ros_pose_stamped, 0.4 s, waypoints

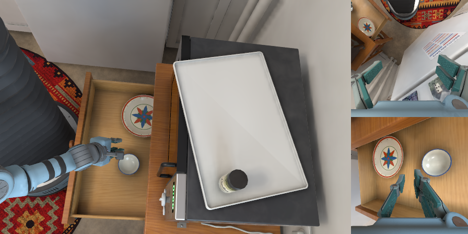R 250 -404 749, 53 3 -85, -66 -62 -43, 22. L 538 85 1245, 0 0 -100, 0 100 0, 120. Camera 129 -647 1784, 32 17 -93, 73 -67 13
right_pose: {position: {x: 0.2503, y: -0.4041, z: 0.7493}, orientation: {x: -0.866, y: 0.418, z: -0.241, w: 0.133}}
right_gripper: {position: 0.0223}
left_pose: {position: {x: 0.5377, y: 0.0853, z: 1.2446}, orientation: {x: 0.000, y: -1.000, z: 0.000, w: 0.001}}
left_gripper: {position: 0.1200}

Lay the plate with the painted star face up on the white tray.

right_pose: {position: {x: 0.2864, y: -0.3803, z: 0.7265}, orientation: {x: -0.734, y: 0.599, z: -0.219, w: 0.232}}
left_pose: {position: {x: 0.5379, y: 0.0851, z: 1.2445}, orientation: {x: 0.000, y: -1.000, z: 0.000, w: 0.001}}
